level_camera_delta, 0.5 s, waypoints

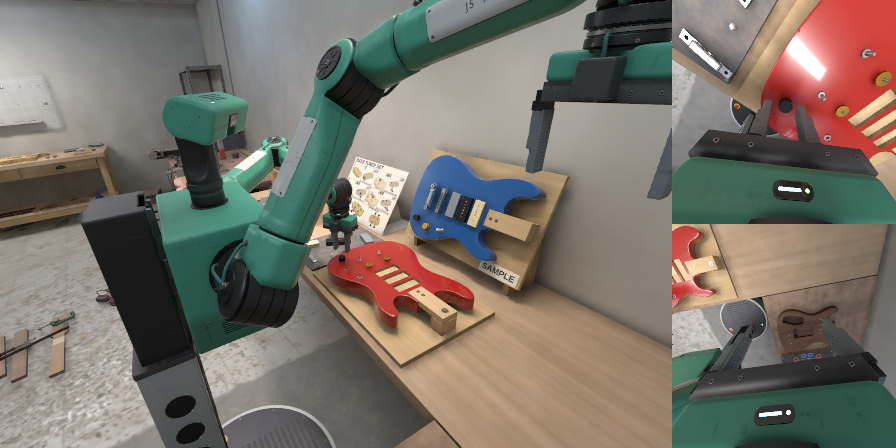R 271 113 346, 0 100 0, 49 0 -87, 110. L -15 540 990, 0 100 1, 85 0 -52, 36. Base. Camera 655, -3 41 91, 100 6 0

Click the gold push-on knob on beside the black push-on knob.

R500500501500500500500 L523498696500458500500 B500500500
